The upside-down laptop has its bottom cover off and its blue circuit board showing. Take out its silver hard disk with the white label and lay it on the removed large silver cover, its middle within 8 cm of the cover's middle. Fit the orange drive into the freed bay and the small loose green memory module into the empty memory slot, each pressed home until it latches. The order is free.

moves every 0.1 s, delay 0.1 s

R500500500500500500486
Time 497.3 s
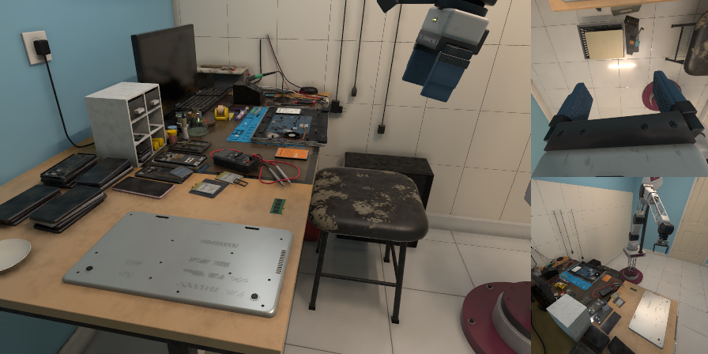C527 R564535392475597501507501600094e700418458

R495502504500500501500
R486507510500501503500
R476514518501501505500
R469520525501502507500
R465524528501502508500
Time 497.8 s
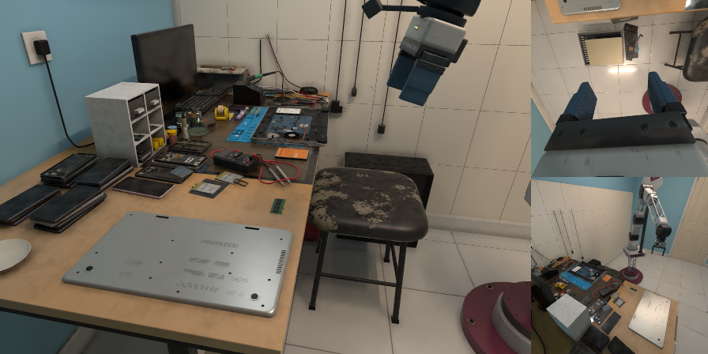C527 R555540399469595502509500600080e695420458

R464528529501502509500
R464532529502502509500
R464533528502502509500
R465534527501502509500
R466536526501502509500
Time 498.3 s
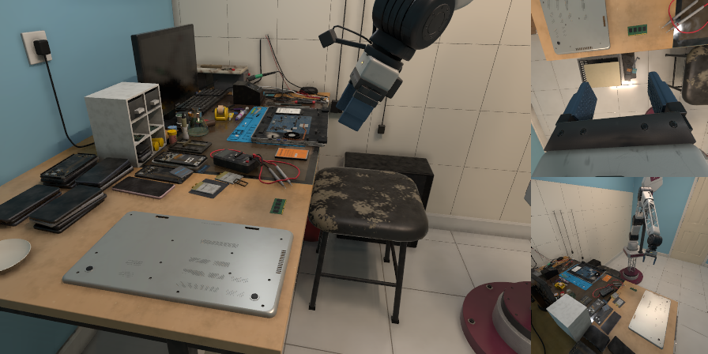C527 R536557414455589506512500599080e681427459

R467537526501502509500
R468539525501501508500
R470540525502501508500
R471542523502502509500
R473541521501502509500
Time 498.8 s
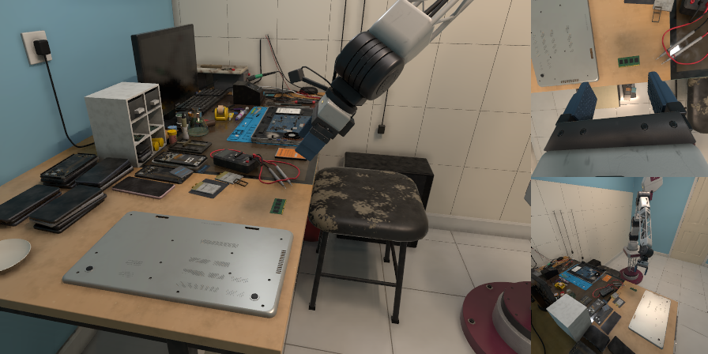C527 R519577426443581509515499599080e664438460

R477540518501502509500
R484532513501502508500
R490524508501501506500
R494512505
R498507502
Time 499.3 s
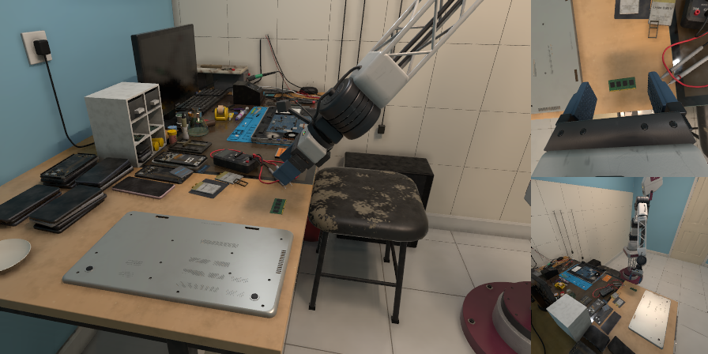C527 R511592433434574512517500598080e653448459

R499501500500500501500
R500500500
hold
R499502500
R496508500500501500500
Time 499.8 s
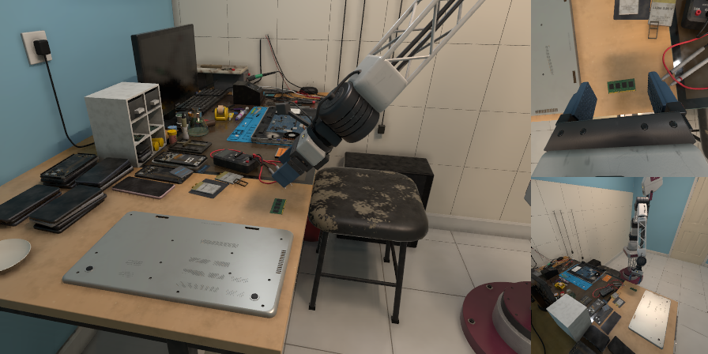C527 R511592433434574512517500598080e653448459

R493515499
R491521499
R491523499
R494525499
R497524499500501500500
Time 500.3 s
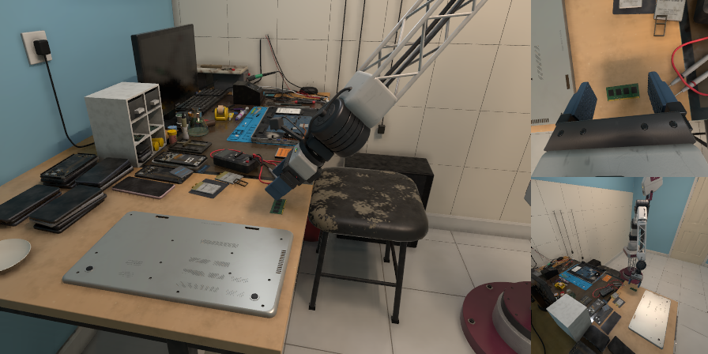C527 R507603432434574512518500598080e646455457

R498519500
R498515500
R499512500
R500509500
hold
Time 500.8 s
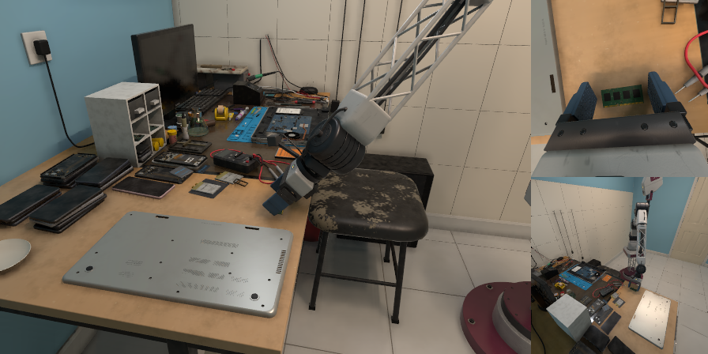C527 R506611432434574513519500598080e642460456

hold
R500501500500500500460
R500501500500500500460
R500501500500500500460
R500501500500500500460
R500501500500500500460
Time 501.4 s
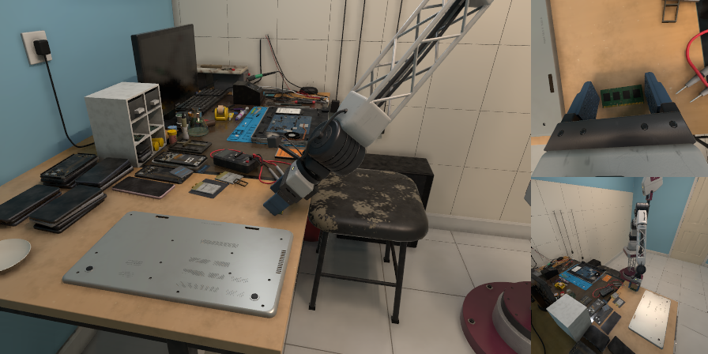C527 R506611432434574513519500598067e642460456

R500501500500500500490
R500501500500500500490
R500498500500500500490
R500493500
R500484505
R501475513
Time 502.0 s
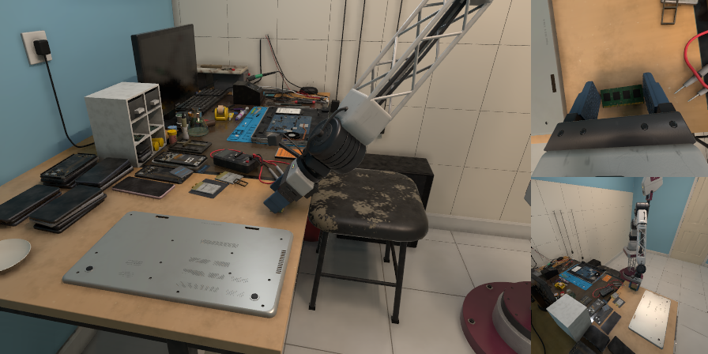C527 R506608433434574513519500598067e644458457

R502470526
R503471538
R504476547500500499500
R505481551500499499500
R504485554
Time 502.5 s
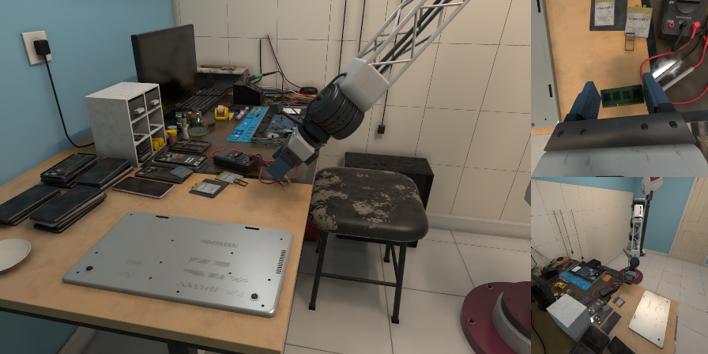C527 R508594453434574512519500598067e651448469

R504488554
R505491554
R505493555500500499500
R505494556
R505496555
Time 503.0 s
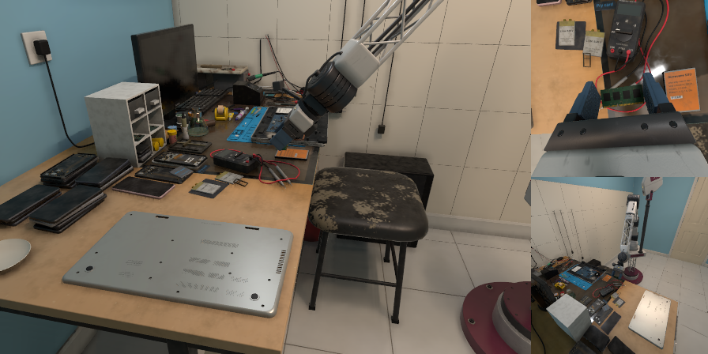C527 R510589482435575512518500598067e654443484

R504497555
R504497555
R505498555500499500500
R505499556
R505501556
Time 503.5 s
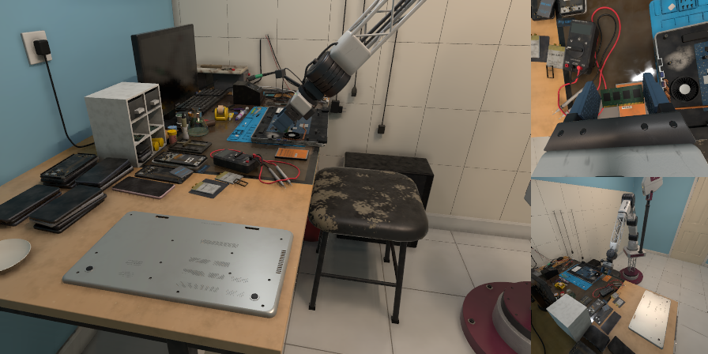C527 R512588512435575511517500599067e656441499

R505502555
R504503555
R504504555500500501500
R505505555
R505507556
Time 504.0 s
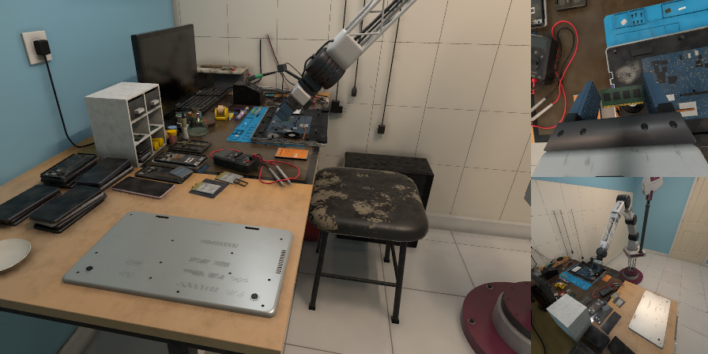C527 R514590541434574511517500599067e658445513

R505509556500499500500e504516527
R504511554e504519526
R505512550e503518525
R504516544500500501500e500518522
R503515535e500517518
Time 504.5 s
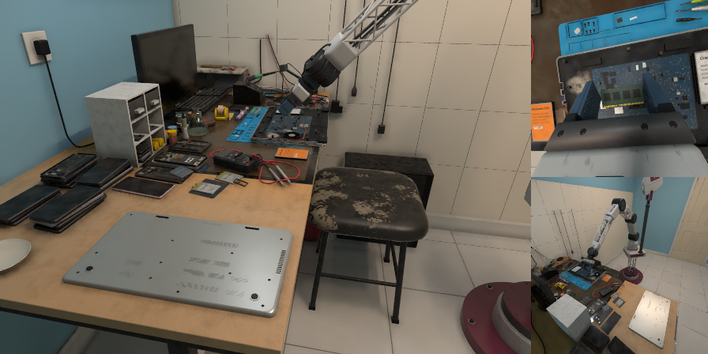C527 R516596568434574510516500599067e659454527

R502513524
R501507512
hold
R500500501
hold
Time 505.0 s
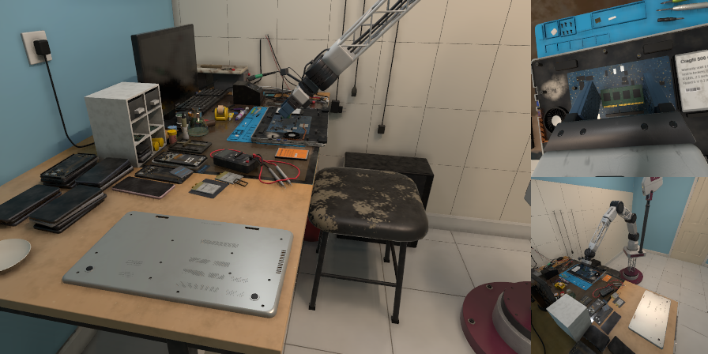C527 R516600575433574510516500599067e659458531

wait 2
R501501499
R504508498
R507514497
R505515497
R503513498
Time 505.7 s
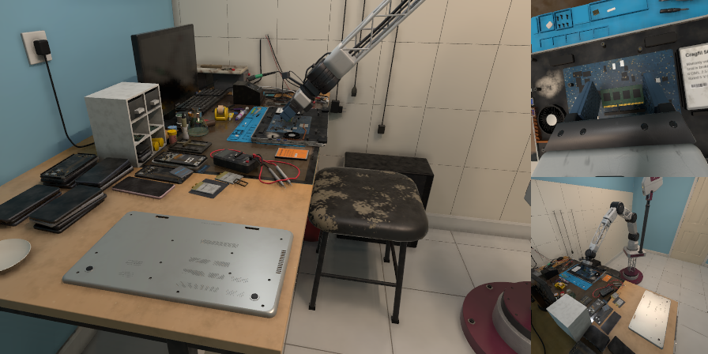C527 R518604574433574510516500599067e660461530

R503508500
R503504500
R502500500
R502500499
R503500499
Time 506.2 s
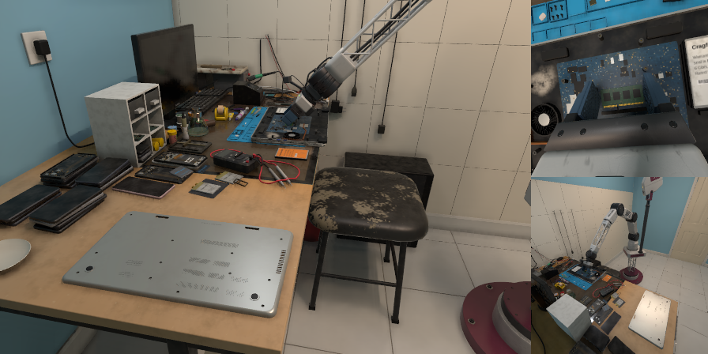C527 R519607573433574510516500599067e661463530

R503500499
hold
hold
hold
R500500500500500500514
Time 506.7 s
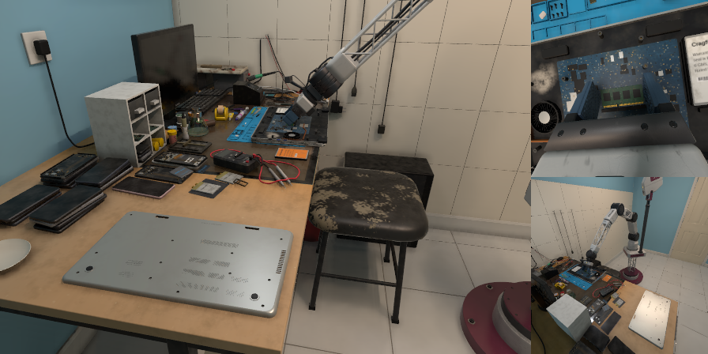C527 R520607573433574510516500599067e661463530

R500500500500500500509
hold
hold
hold
hold
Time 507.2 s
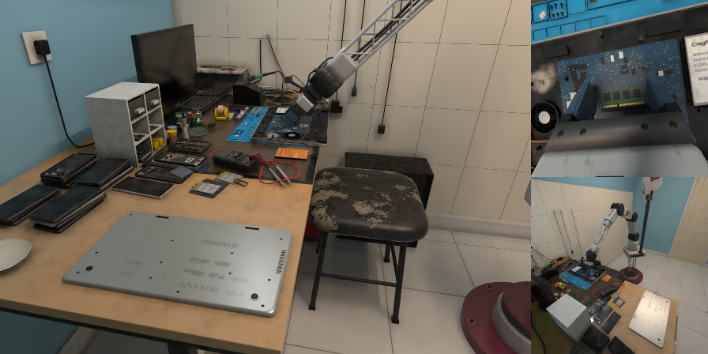C527 R520607573433574510516500599076e661463530

R500499500
R501495500
R501494500
hold
hold
hold
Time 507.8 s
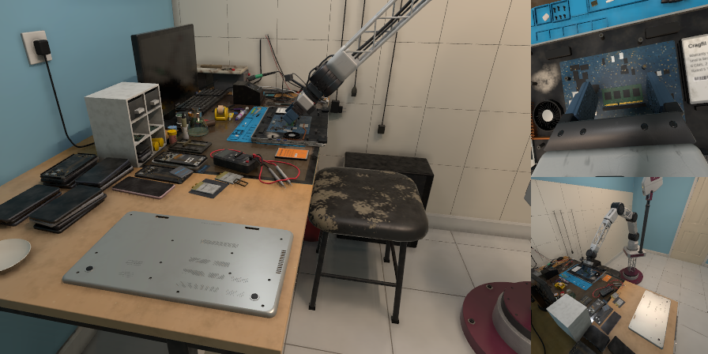C527 R520605573433574510516500599076e662461529

hold
R500500500500500500469
hold
hold
hold
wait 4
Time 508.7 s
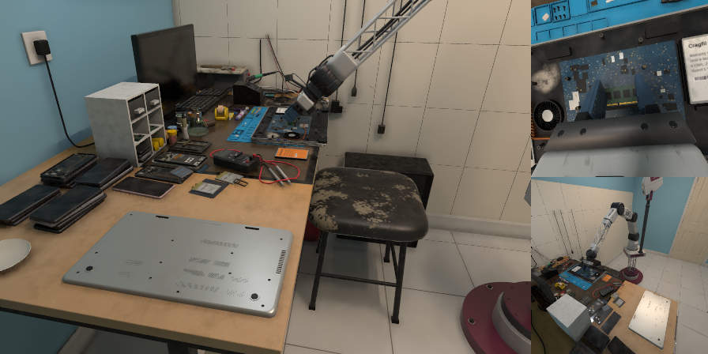C527 R520605573433574510516500599045e662461529

R500501500
R500504500
R500505500
R500504500
R499503500
hold
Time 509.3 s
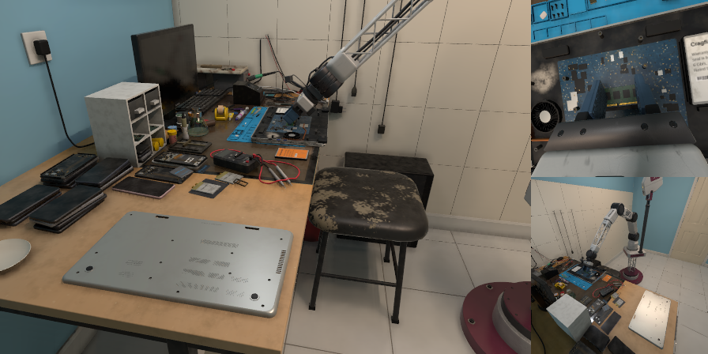C527 R520606573433574511516500599045e662463529

hold
R500497500500500500529
R500490501
R500481507
R501477515
R502477527
R503482538500500501500
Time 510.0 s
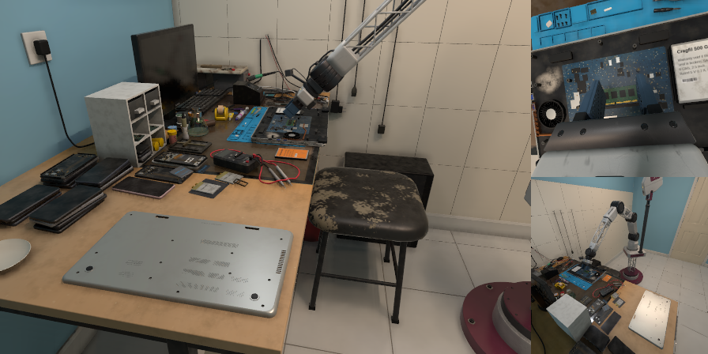C527 R521598578433574511516500599063e662455532

R505489545
R504495547501500501500
R504501543
R503503536500500501500
R503505526500500501500
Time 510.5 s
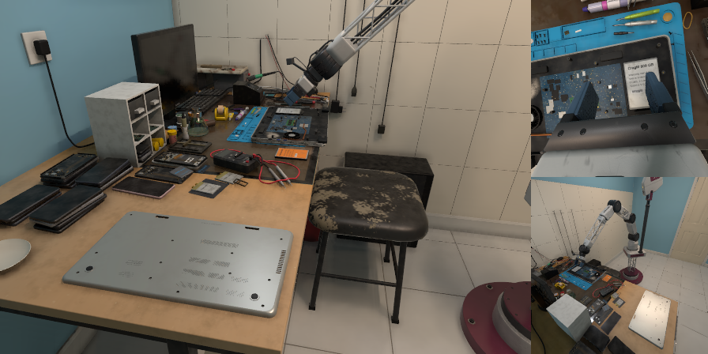C527 R522595600432573511516500599074e663457543

R502506517
R501504508
R500502503
hold
hold
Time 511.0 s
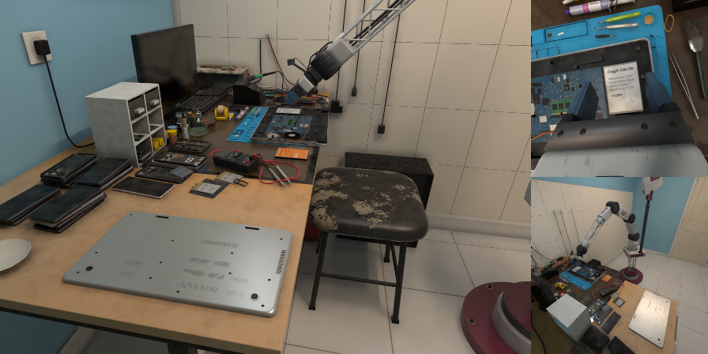C527 R523597607432572511516500599074e663459546

hold
hold
R495507500
R492514501
R493519501
R495517501
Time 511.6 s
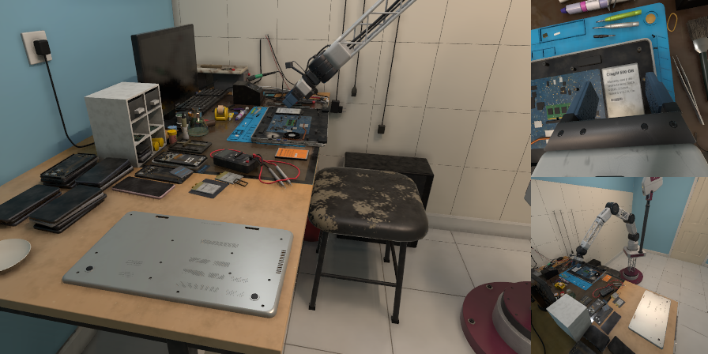C527 R521602607432572511516500599074e660463547

R497514500
R499510500
R500504500
hold
hold
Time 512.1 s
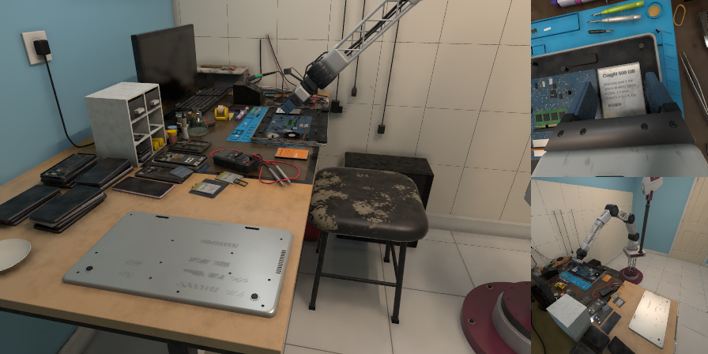C527 R520606607432572511516500599074e659467547

hold
R500501500500500500460
R500501500500500500460
R500501500500500500460
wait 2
R500501501499500500460
R500501501500500500460
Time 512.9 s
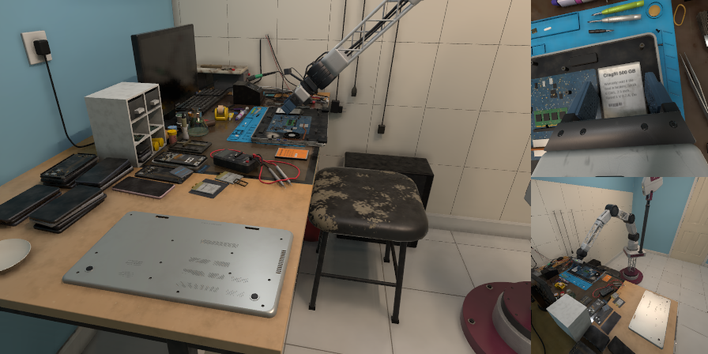C527 R520606607432572511516500599069e659467547

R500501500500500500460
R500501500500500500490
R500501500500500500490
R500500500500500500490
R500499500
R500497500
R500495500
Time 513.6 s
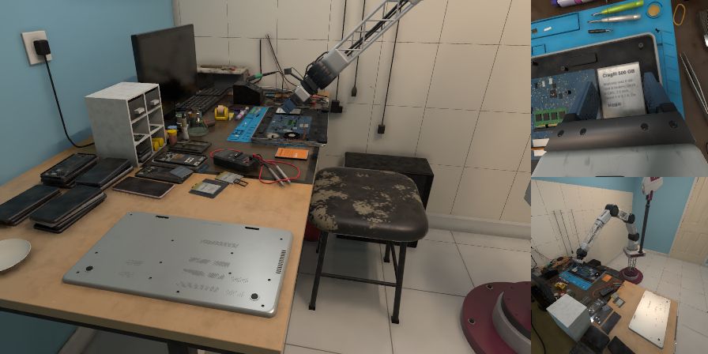C527 R520605607432572511516500599069e659466547

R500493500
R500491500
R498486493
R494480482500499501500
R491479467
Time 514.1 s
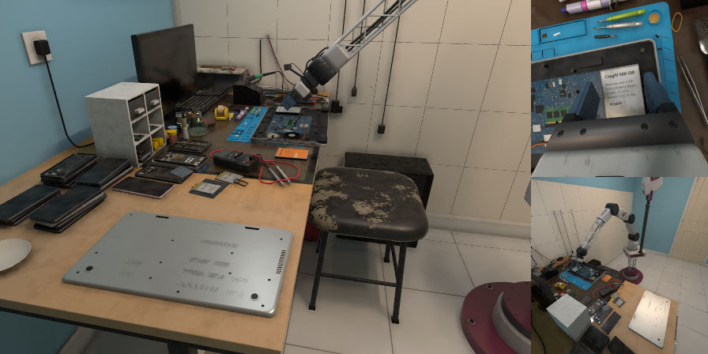C527 R519599603431572511515500599070e660462545

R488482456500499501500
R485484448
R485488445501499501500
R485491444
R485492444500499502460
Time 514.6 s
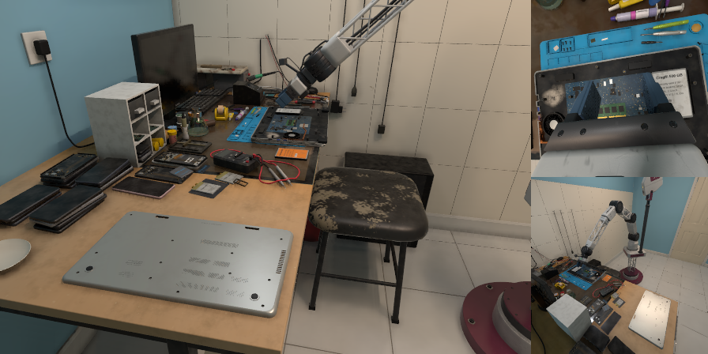C527 R512591577430570510514499599059e660456530

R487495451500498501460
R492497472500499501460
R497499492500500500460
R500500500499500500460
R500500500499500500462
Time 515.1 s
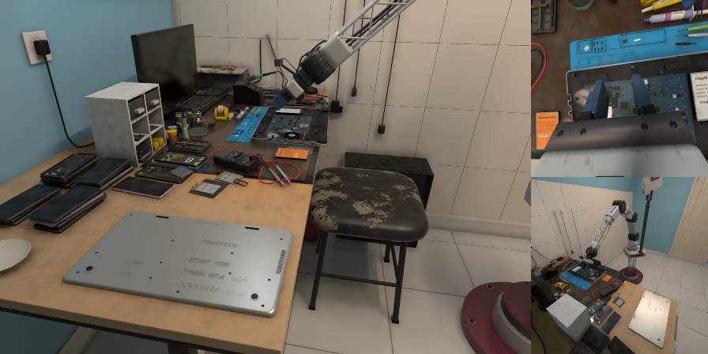C527 R509590564429570509513500599024e660456524

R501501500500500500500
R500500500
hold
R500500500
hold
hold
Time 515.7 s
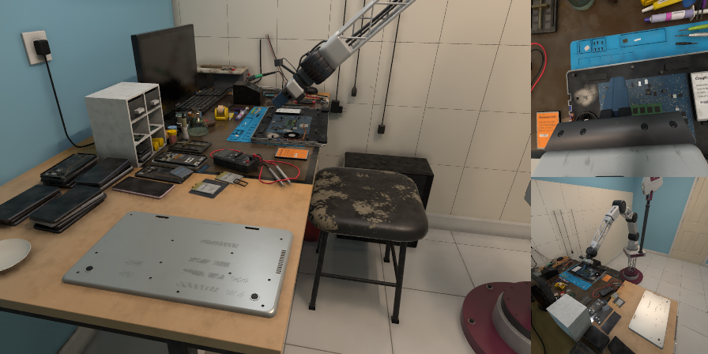C527 R509590564429570509513500599000e660456524

R504497510500500500540
R508494522500501499540
R513497536500501499540
R516503547500501499540
R518506553500501499540
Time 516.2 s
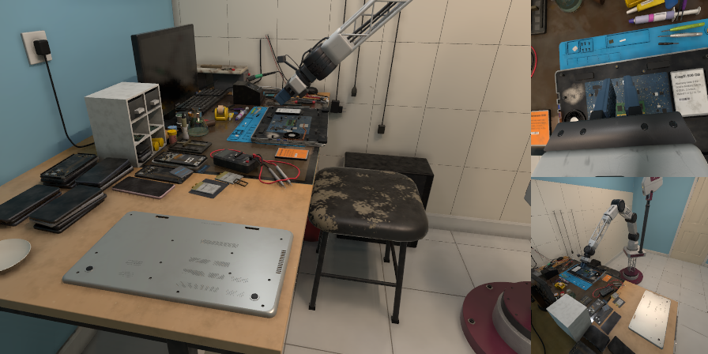C527 R514589577430570510514500599031e662454531

R519508554499501499540
R519510551499501499535
R517511546500501499500
R512509535
R508508523500501499500
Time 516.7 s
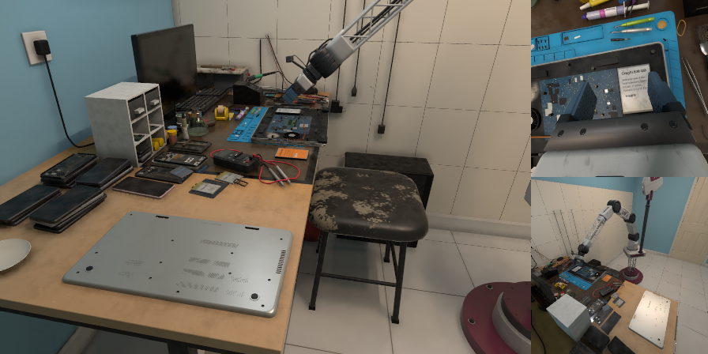C527 R522594602431572511515500599080e663457543

R504504511
hold
R500499500
hold
hold
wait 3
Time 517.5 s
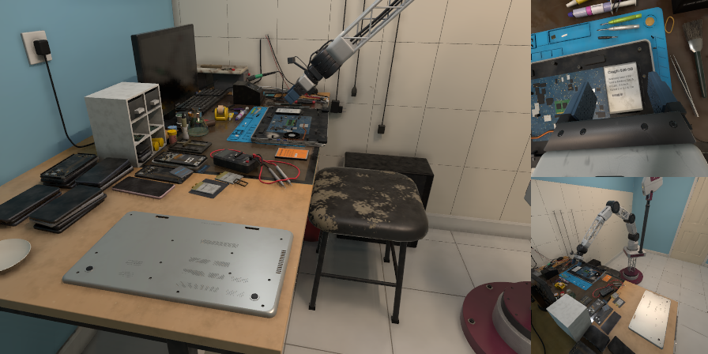C527 R523595605432572511516500599080e663458545

hold
R495508500498500500500
R491516501497500501500
R492521502497500501500
R495519502
R498516500499499500500
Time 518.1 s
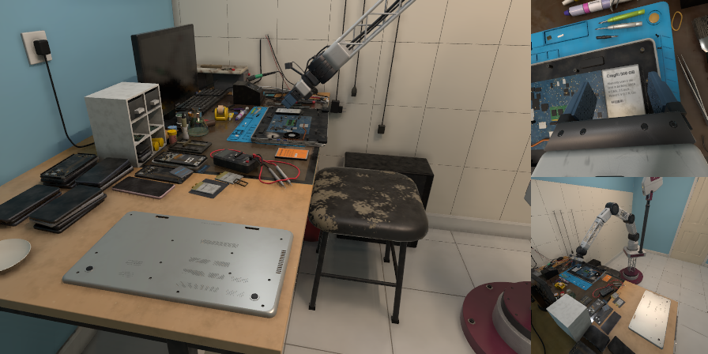C527 R520603606431572509516504599080e659464547

R498509500
R500505500
hold
R500500500
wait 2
R500500500500500500460
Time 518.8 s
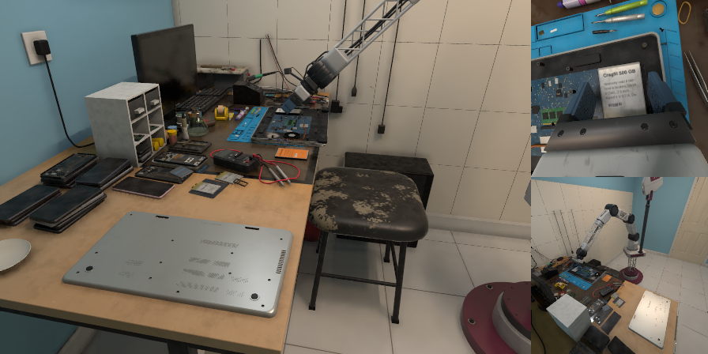C527 R520605606431572508515504599080e658466548

R500500500500500500460
R500500500500500500460
hold
R500500500500500500460
R500500500500500500490
R500499500500500500490
R500497500500500500490
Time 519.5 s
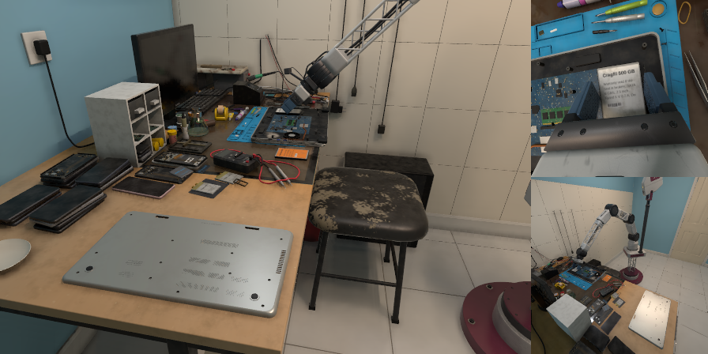C527 R520605606431572508515504599069e658466548

R500496500
R500495500
R500494500
R500492500
R498487493
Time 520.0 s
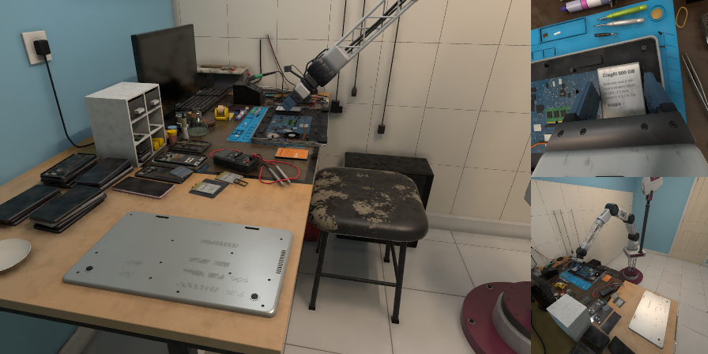C527 R520603606431572508515504599069e659464547

R495481481
R491478467500500501500
R488482456500499501500
R485486448
R485489445501499501500
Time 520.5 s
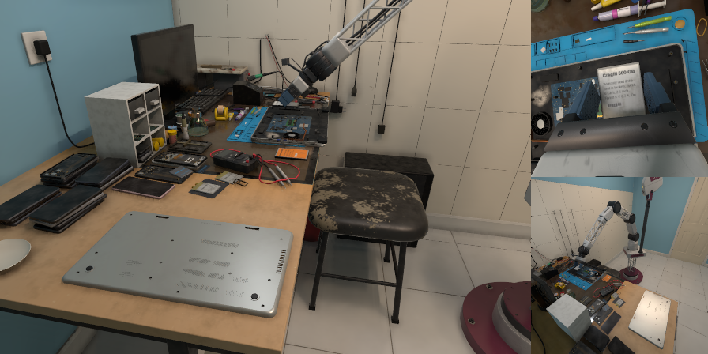C527 R515593587430571507515504599069e660457537

R485491444501499502500
R485493445
R485493445500498501500
R485494444500498501500
R484495444
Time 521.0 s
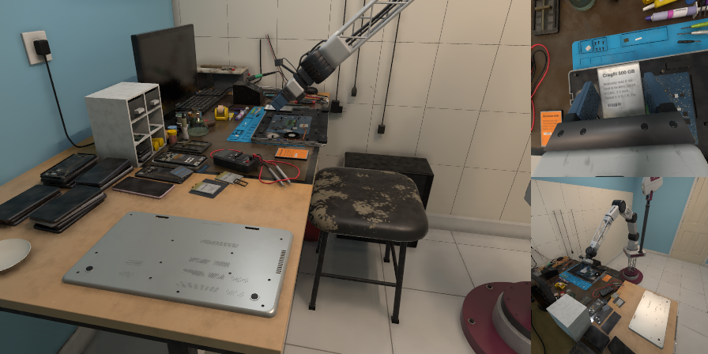C527 R507589558428569506512503599069e660455522

R484497444500499501500
R485498444500499501500
R485497444501498501500
R485498444501498501500
R485499445
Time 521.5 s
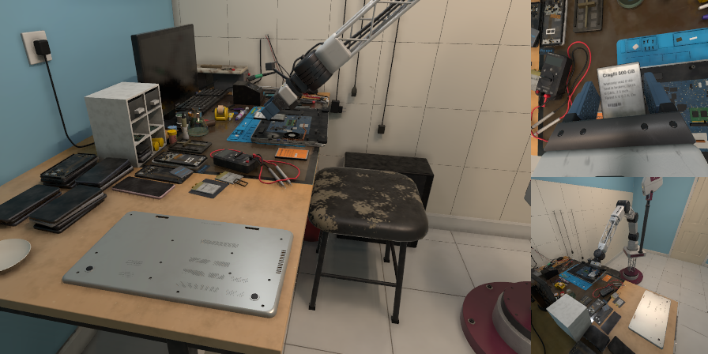C527 R499588528427568506510503599069e657457508

R485499444500499501500
R485500444500499501500
R485501444500499501500
R484500444500499501500
R484500444501498501500
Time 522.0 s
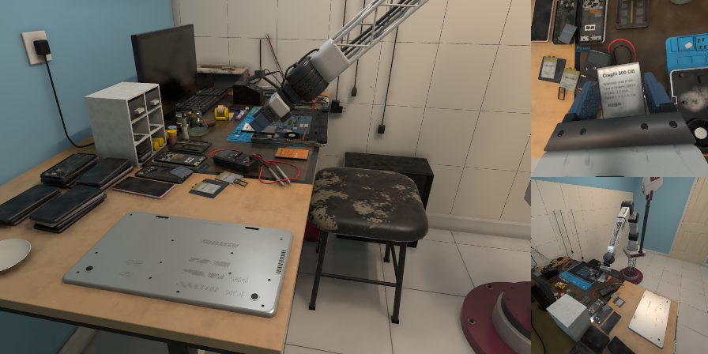C527 R492588498426567505508503600069e653459494

R485501444
R485502444500499500500
R484502444500499500500
R485503444
R485503445500499500500
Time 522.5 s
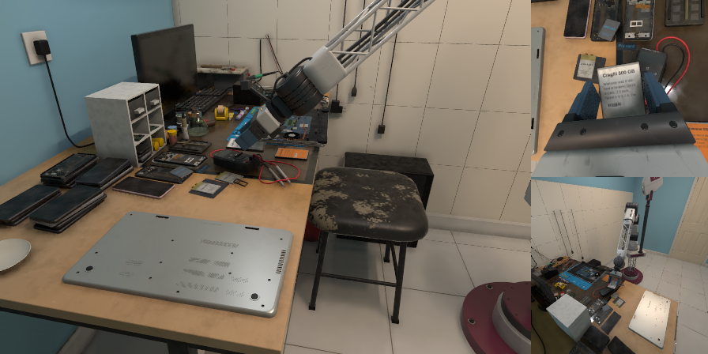C527 R484589468426567504506502600069e645461480

R485503445500498499500
R484505444
R484505444500499499500
R484506444500499499500
R485506444500498499500
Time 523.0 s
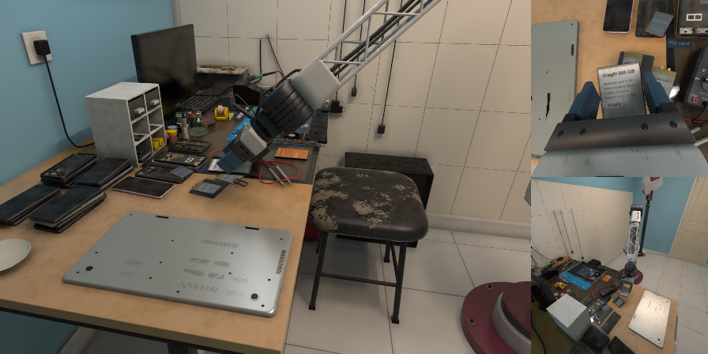C527 R476592439427568502504501600069e637467465

R485507445
R484508445501499499500
R484509445501499499500
R485511446500499499500
R485512446500498499500
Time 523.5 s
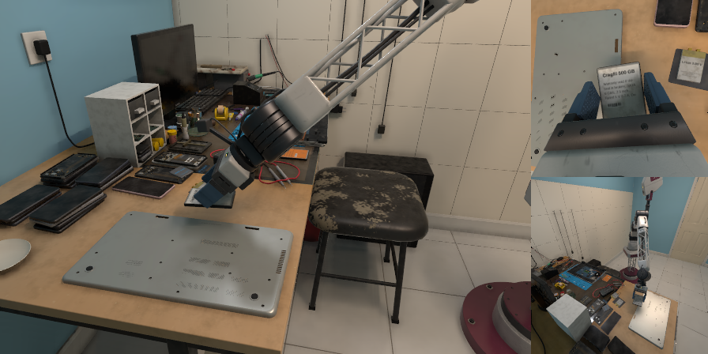C527 R468597409428570501502500600069e630479449

R486515448500498498500
R486516452
R489517461500500499500
R493514473
R496511484
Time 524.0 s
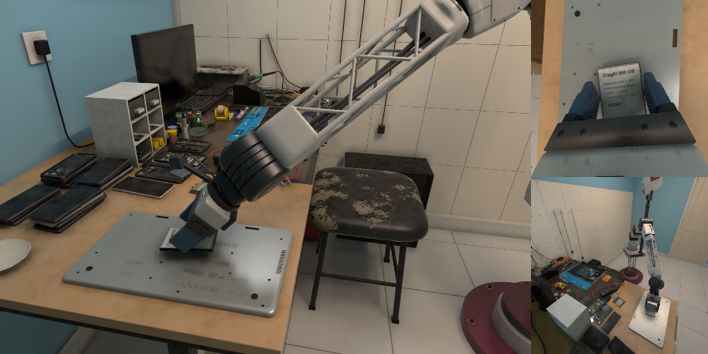C527 R462605387430572501501500600069e625494437

R498508493
R499505500
R500502501
hold
R501501500
hold
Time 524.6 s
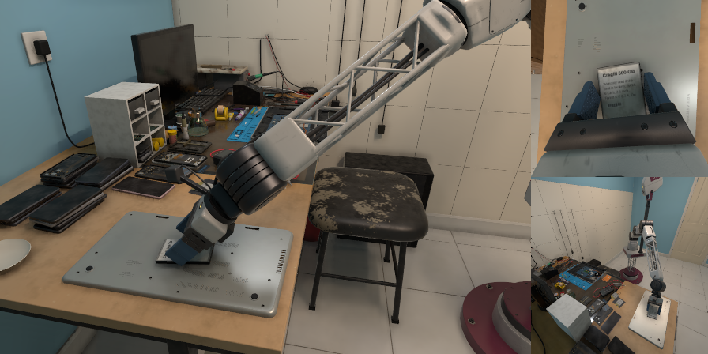C527 R462607385430572501501500600069e624496436

hold
R500501501500500499514
R500501501500500499512
hold
R500501500
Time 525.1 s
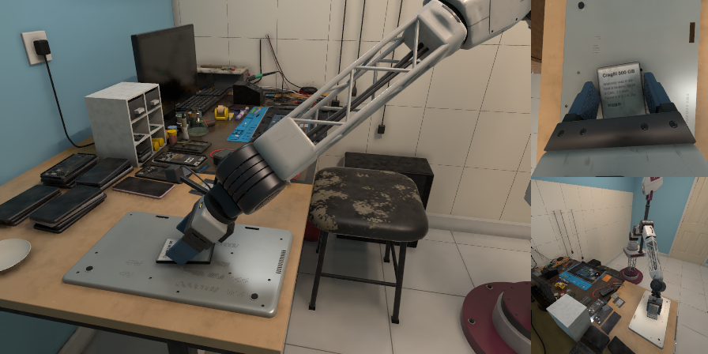C527 R462607385431572501501500600077e624496436

hold
R500494500
R501487501
R504478508
R509474518
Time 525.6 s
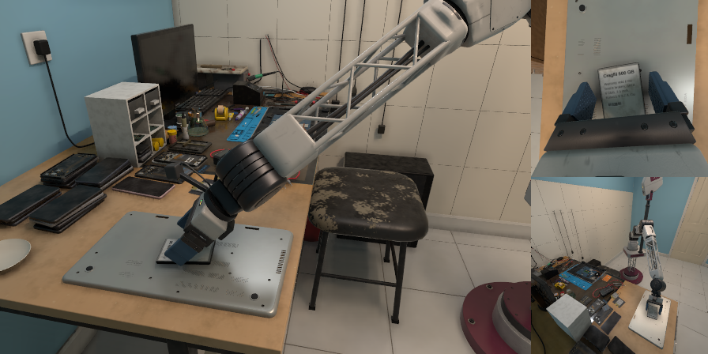C527 R462604386431572501501500600081e625493437

R515473531500501501500
R521477541
R524482547500501500500
R525486549
R526491549500501500500
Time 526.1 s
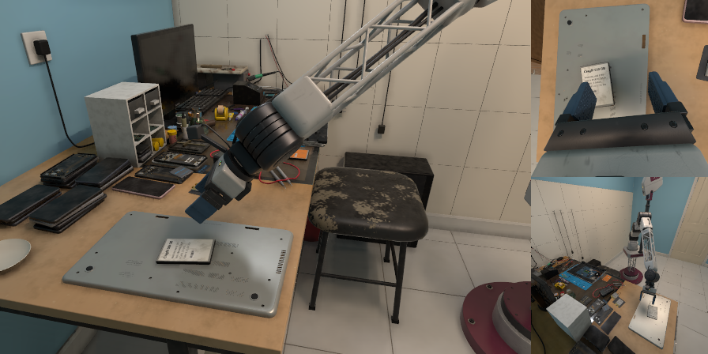C527 R472592405430571502502500600081e634473449

R525491551500502500500
R526494550
R526495550
R526497550500501500500
R525498551500502500500
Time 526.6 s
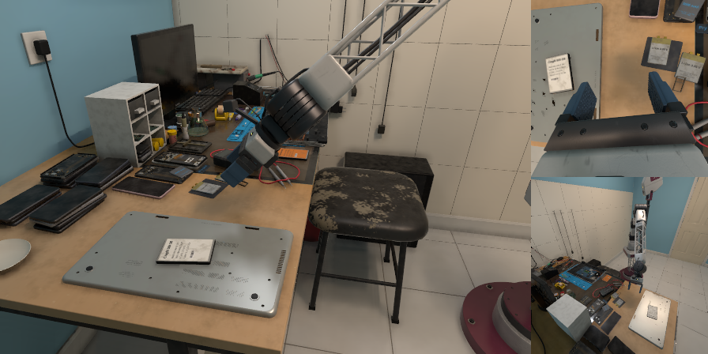C527 R485588432430571503504500600081e644459463

R526500551500502499500
R526500551
R526502550500501499500
R526503550500501499500
R526504551500501498500
